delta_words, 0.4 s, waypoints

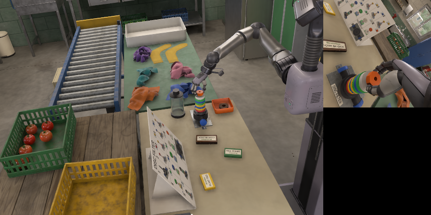R 116 916 1462, 1 100 1, -92 1 -39, 33, tips 12 17 104, 20 62 105, 5 62 105, -8 35 48. Base. Camera 1093, -6 56 83, 99 10 0

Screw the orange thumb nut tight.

R right 2 near 1 cw 47 tipleft 1 close 16t504510498i499494499m500496499r500501499 B501499500
